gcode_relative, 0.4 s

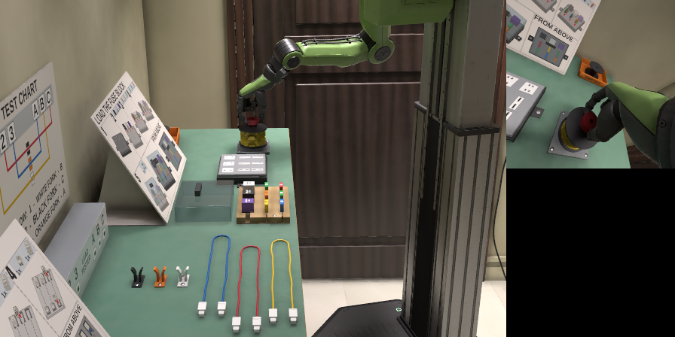R 363 -306 893, 0 0 -100, 88 -47 0, 13, tips 2 27 125, 28 64 125, 6 45 69, -10 42 62. Base. Camera 768 1626 1527, -19 -91 -37, -98 21 -2

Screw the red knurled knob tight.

G91 G1 X0.0 Y0.0 Z0.0 A0.0 B0.0 C0.0 S2.6
M100 (thumb) 5.4 0.0 -1.4
M100 (index) -6.7 1.9 0.2
